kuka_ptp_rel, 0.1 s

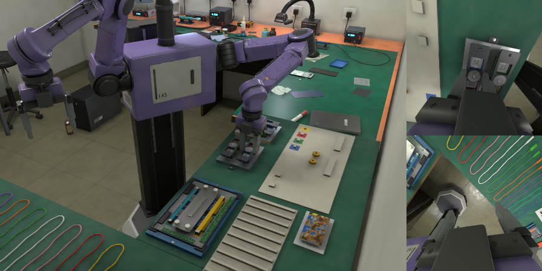R joints 165 -15 -51 105 49 -93 -26, 365 -459 1090, 0 0 -100, 0 -100 0, 94. L joints 113 49 64 126 -56 -90 42, 395 148 851, 0 0 -100, -83 -56 0, 36. Torso joints 655. Base. Camera 1260 -489 1563, -75 40 -53, 47 88 -1

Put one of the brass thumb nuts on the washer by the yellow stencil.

L: PTP_REL {A1 1.37, A2 0.34, A3 0.33, A4 -0.33, A5 2.01, A6 -1.16, A7 -0.43}
